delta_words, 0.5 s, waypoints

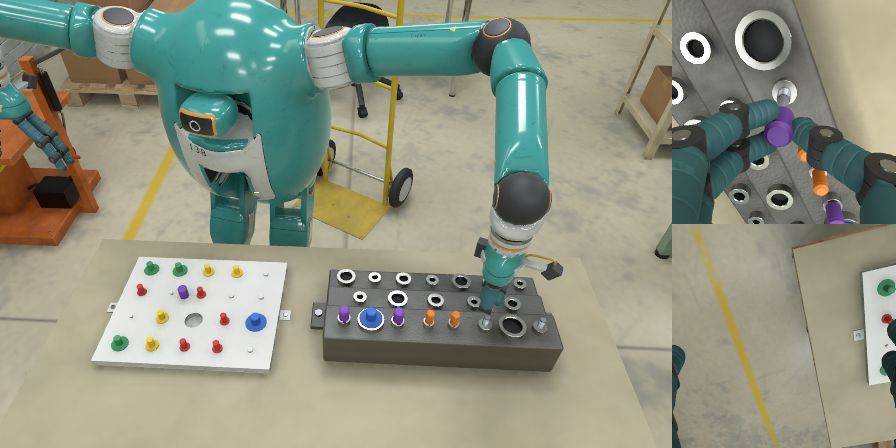R -579 554 774, 0 100 0, 97 0 -23, 126, tips 0 -75 146, 12 74 147, -12 74 147. L 257 672 521, 4 100 4, -48 6 -88, 6, tips 0 12 145, 12 -11 147, -12 -11 146. Base. Camera 830, 0 69 73, 100 0 0

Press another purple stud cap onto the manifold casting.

R near 1 tipaway 0i500500500m500500500 L right 4 down 28 near 2 tipaway 0 close 6t500485493i500514494m500512495 B499500500
